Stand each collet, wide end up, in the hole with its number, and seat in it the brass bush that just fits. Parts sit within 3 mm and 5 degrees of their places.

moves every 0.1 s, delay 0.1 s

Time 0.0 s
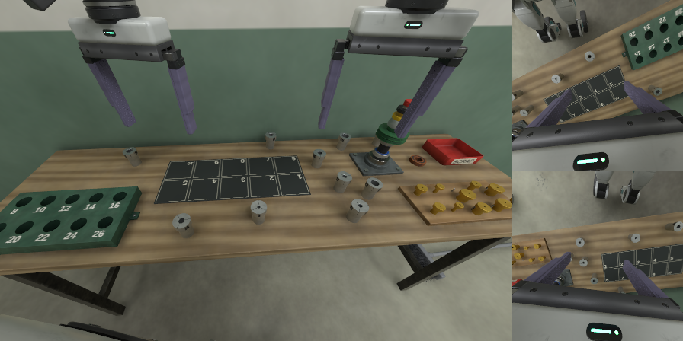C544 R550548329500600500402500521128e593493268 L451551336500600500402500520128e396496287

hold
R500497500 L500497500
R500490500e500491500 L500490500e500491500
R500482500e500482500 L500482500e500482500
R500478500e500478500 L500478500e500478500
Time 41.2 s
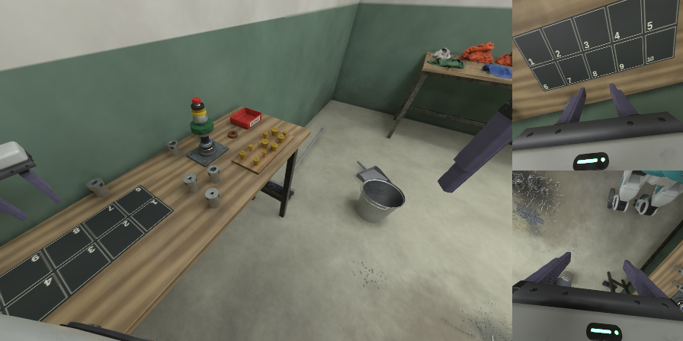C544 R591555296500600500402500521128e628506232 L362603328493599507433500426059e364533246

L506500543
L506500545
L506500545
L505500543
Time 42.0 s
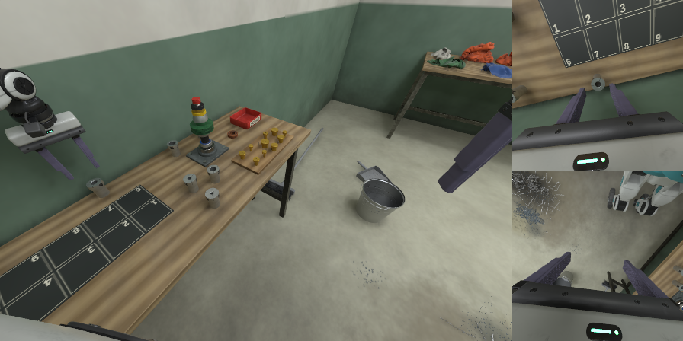C544 R591555295500600500402500521128e627506232 L366604358492600506434499425059e375541279

L499506501
L500502500501500500500
L500500500
hold
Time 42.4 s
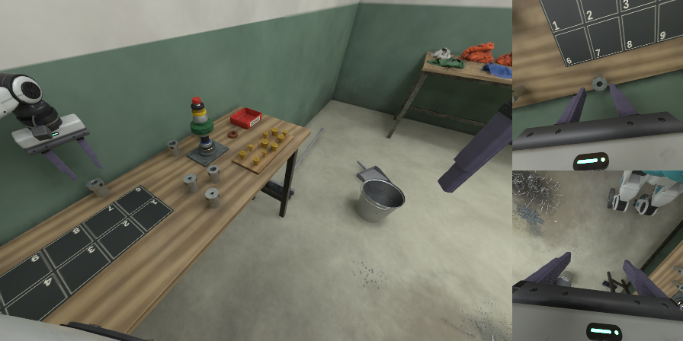C544 R591555295500600500402500521128e628506232 L366605358492599507434500425059e375542279

L499501500
L498507501
L496514501
L496520501
L496524500
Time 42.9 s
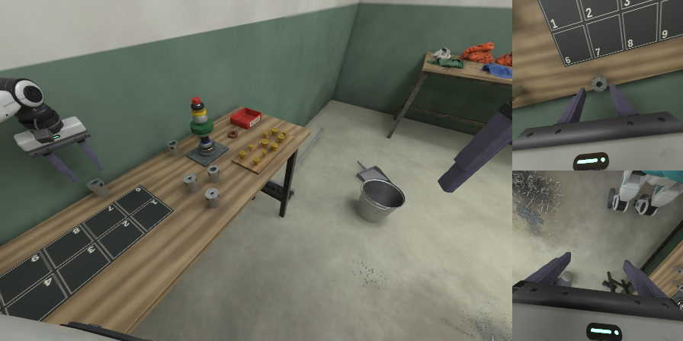C544 R591555295500600500402500521128e628506232 L365610359492599507434500424059e376543279

L497524500e501503502
L499522500
L500517501
L500513500
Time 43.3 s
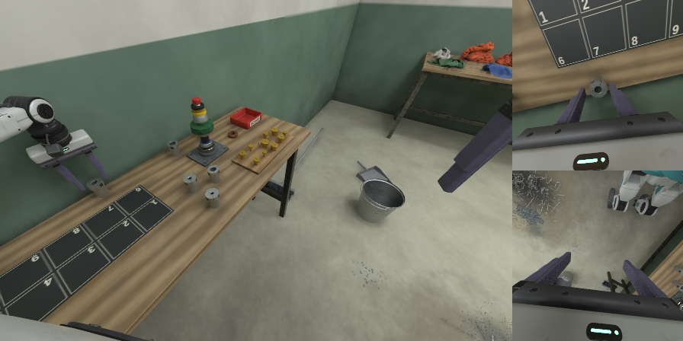C544 R591555296500600500402500521128e628506232 L364620359492599507434500425059e376545280

L500507500
L500502500
hold
L500500500500500500460
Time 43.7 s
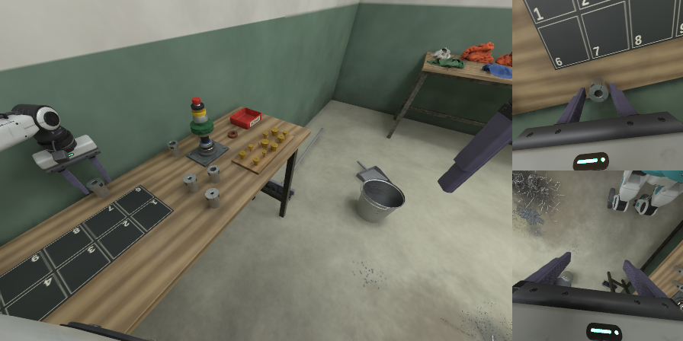C544 R591555295500600500402500521128e628506232 L364623359492599507434500425059e376546280

L500500500500500500460
L500500500500500500460
L500500500500500500460
L500500500500500500490
L500500500500500500490
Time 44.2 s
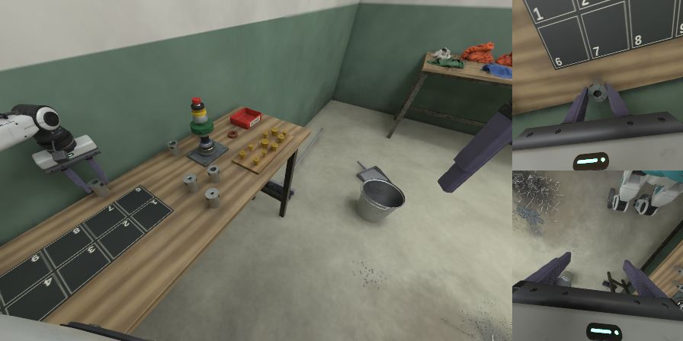C544 R591555295500600500402500521128e628506232 L364623359492599507434500425044e376546280

L500500500500500500490
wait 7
L500500499
hold
hold
L500491500
L499479500
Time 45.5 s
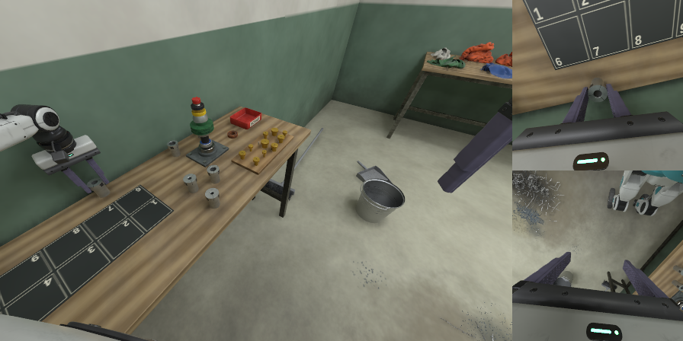C544 R591555295500600500402500521128e628506232 L364622358492599507434500425044e376545280

L499464499
L498456493
L493460482
L486470470
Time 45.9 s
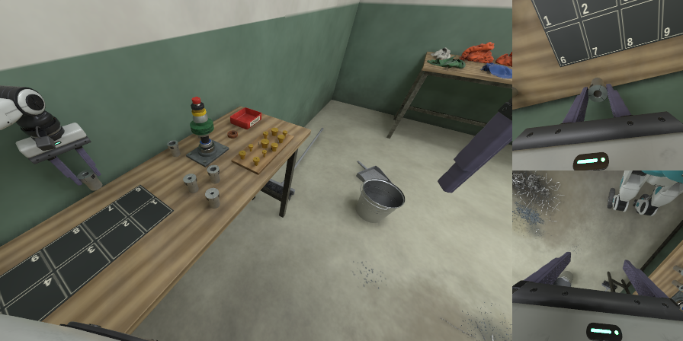C544 R591555295500600500402500521128e628506232 L363607356492599507434500425044e373541275

L483483460
L482493455
L480498454
L480499454
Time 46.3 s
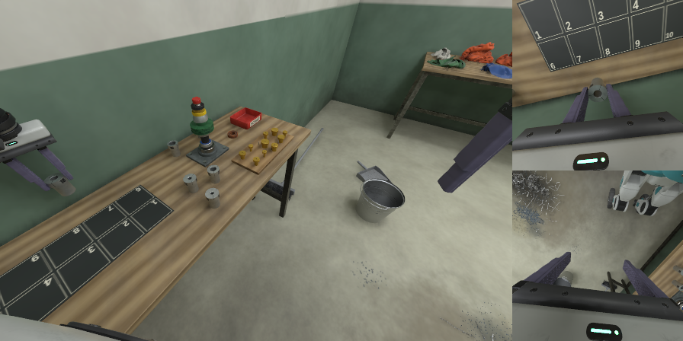C544 R591555295500600500402500521128e628506232 L355601338492599507434500425044e365535256

L480498453e492490457
L481498453e496491458
L482499456
L483499459
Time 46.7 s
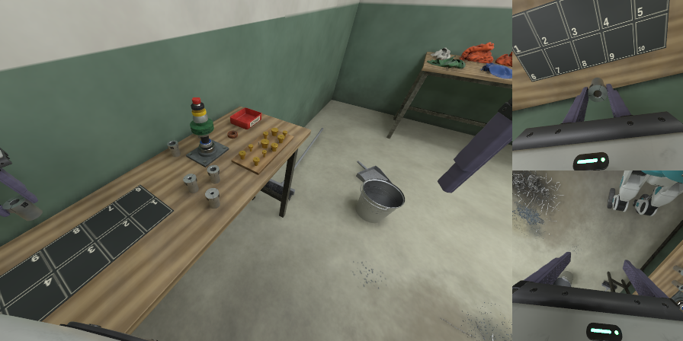C544 R591555295500600500402500521128e628506232 L346602317492599507434500425044e363530236

L487498470
L491498480
L496498491
L499498497
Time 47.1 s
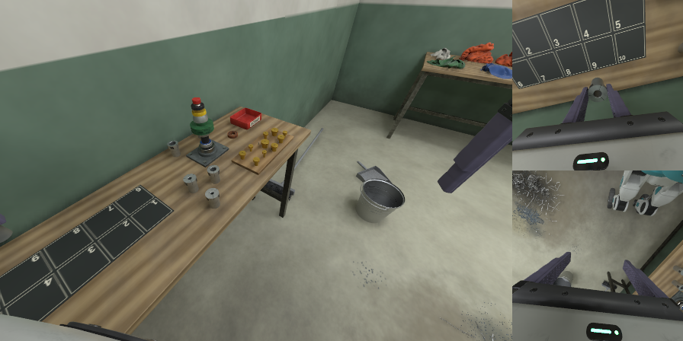C544 R591555295500600500402500521128e628506232 L341602306492599507434500425044e364528228

hold
hold
B499500501
B493500508
B482500521
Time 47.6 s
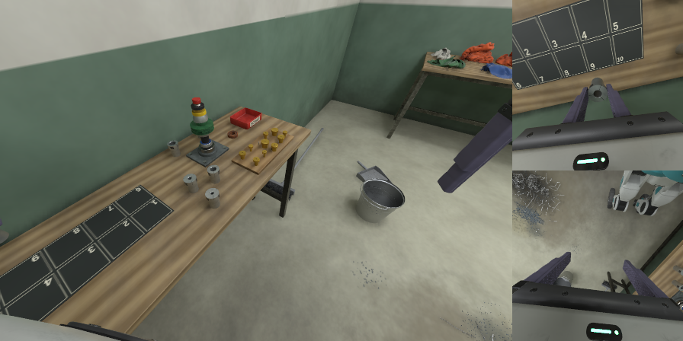C544 R591555295500600500402500521128e627506232 L341602305492599507434500425044e364528227

B470499535
R498499498 L498498496 B460498548
R499499499 B451497558
B445497565
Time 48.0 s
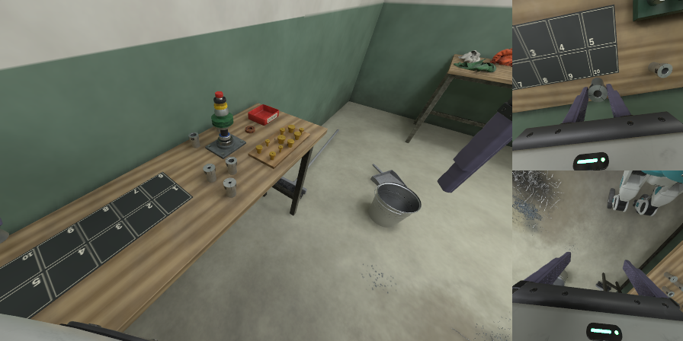C544 R591555296500600500402500521128e628506232 L341602305492599507434500425044e364528227

L500498498 B442497569
R500500499 B441496571
B443496569
B448496563
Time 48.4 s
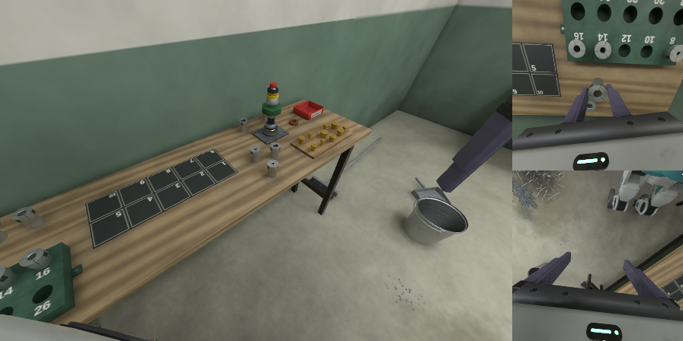C544 R591555296500600500402500521128e627506233 L341602305493599507434500425044e364528221

B454497555
L501498502499500501500 B463498544
L501498502 B474499532
R502501501 B486500517
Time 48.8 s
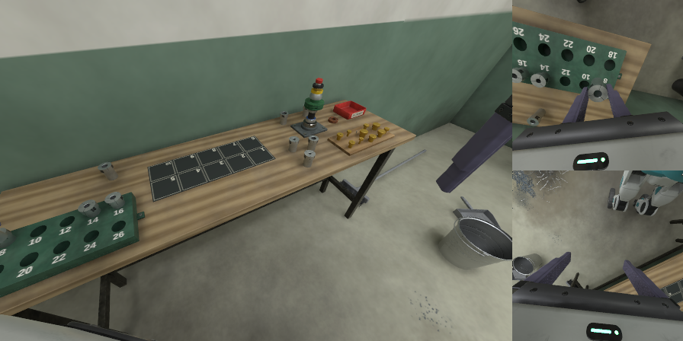C544 R591555296500600500402500521128e627506234 L341602305492599507434500425044e364528226

L502499503
R502501501
hold
L500498499
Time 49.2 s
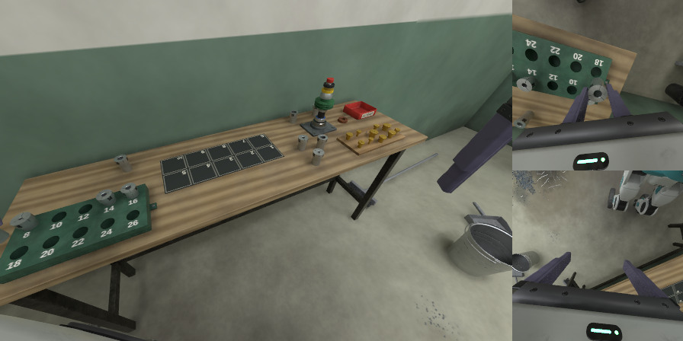C544 R591555296500600500402500521128e628506232 L341602305492599506434499425044e364528228

hold
hold
hold
hold
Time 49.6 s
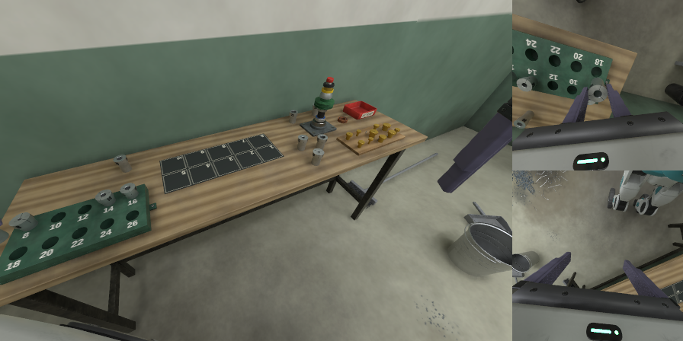C544 R591555296500600500402500521128e628506232 L341602305492599506434499425044e364528228

Le500504498
Le499512499
Le499514499
Le499513500
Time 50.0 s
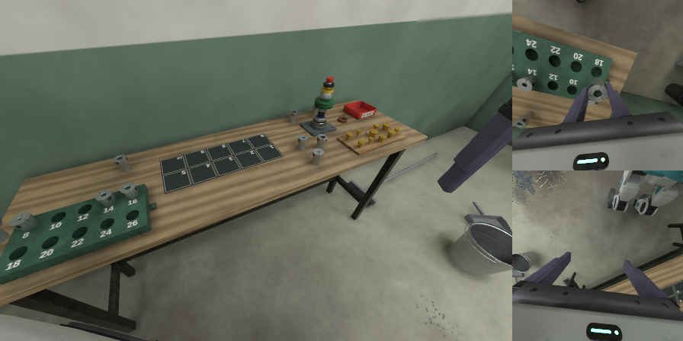C544 R591555296500600500402500521128e628506232 L341602305492599506434499425044e364532228

Le499514500
hold
hold
hold
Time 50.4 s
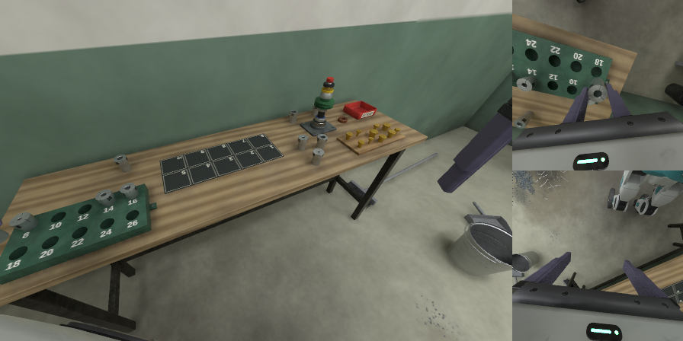C544 R591555296500600500402500521128e628506232 L341602305492599506434499425044e364536228

L501500499
L505507495
L509516492
L509519492
L506518494e500503495
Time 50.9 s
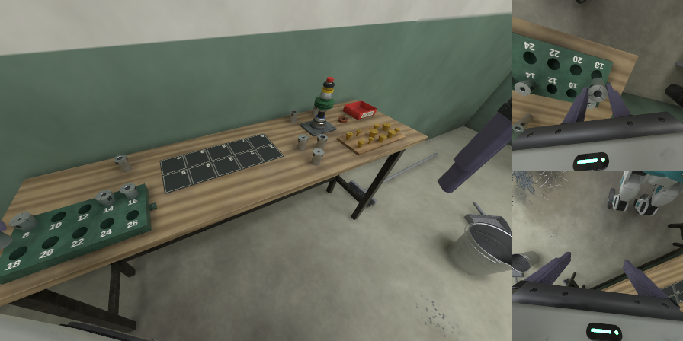C544 R591555296500600500402500521128e628506232 L344607303492599506434499425044e364535225

L503514497e500503497
L501509500e499501501
L500507500e499500502
L500507500e499500501
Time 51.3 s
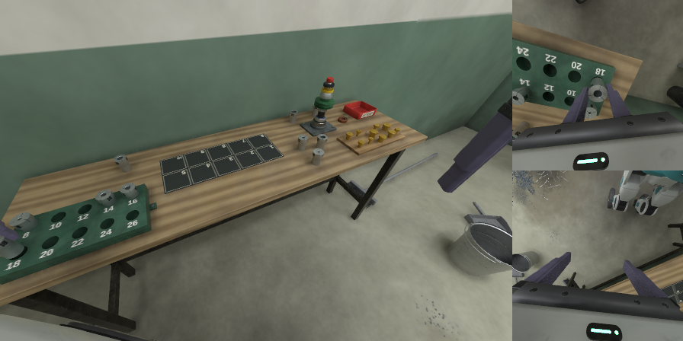C544 R591555296500600500402500521128e628506232 L345613302492599506434499425044e364536225

L500510500e499500502
L500513500e499501502
L500512499e499501502
L501509499e499500501
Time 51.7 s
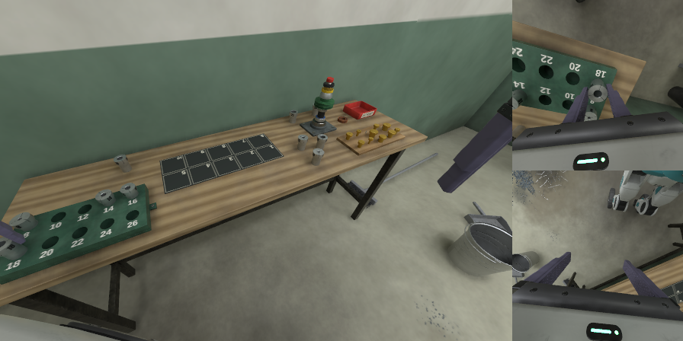C544 R591555296500600500402500521128e628506232 L345619302492599506434499425044e364536226

L501504500e499500501
Le500500500
hold
hold
L500500500500500500514
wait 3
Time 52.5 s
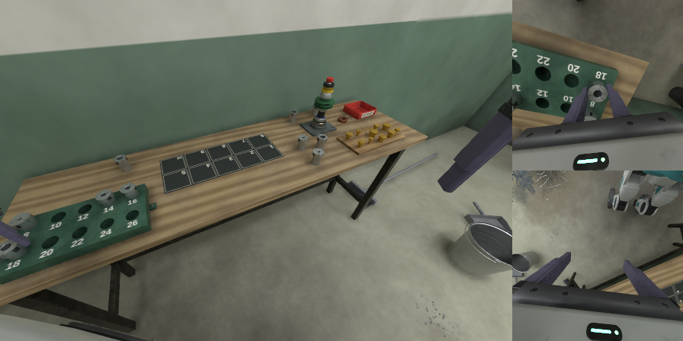C544 R591555296500600500402500521128e628506232 L345621302492599506434499425044e364536226

hold
hold
L500495500
L500487500
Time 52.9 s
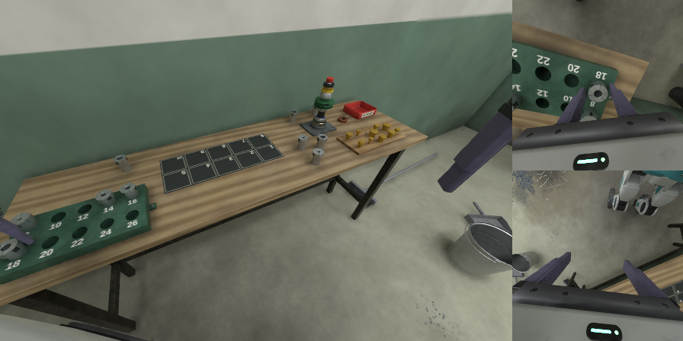C544 R591555296500600500402500521128e628506232 L345621302492599506434499425058e364536226

L502478500
L504470501499500499500
L512469504498500498500
L524476509498500498500e498502509
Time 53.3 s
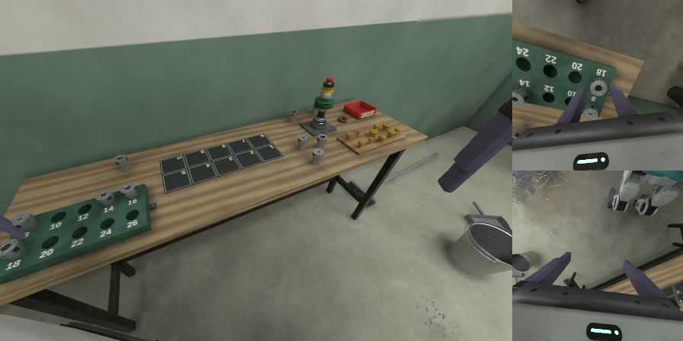C544 R591555296500600500402500521128e628506233 L346610303493600506434499424058e364535226

L535485514498500497500e498503515
L541492517498500497500e498501520
L542498517497500497500e498500522
L540500516498500497500
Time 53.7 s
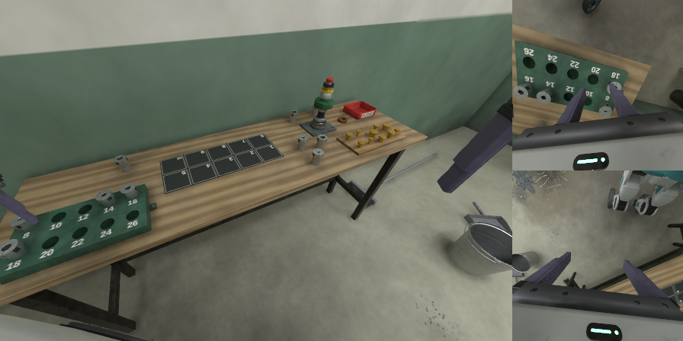C544 R591555296500600500402500521128e628506232 L362604309496600502434499425058e363536234

L533501513498500497500
L523500509
L512500505
L505500502500500499500
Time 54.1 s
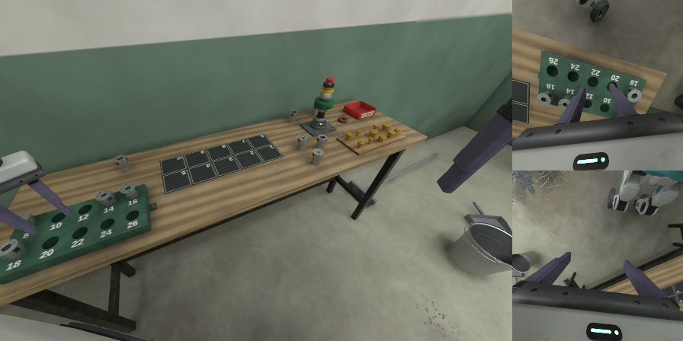C544 R591555296500600500402500521128e628506232 L375604314499600500434499424058e363536240

hold
hold
hold
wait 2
L500500501
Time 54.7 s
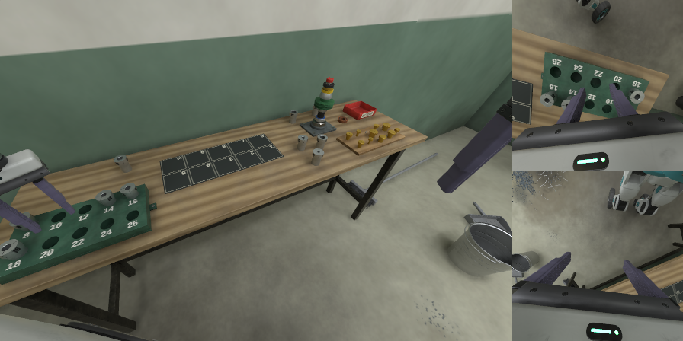C544 R591555296500600500402500521128e628506232 L375604314500600500435500424058e363536240

hold
hold
hold
B502500498
B505500491
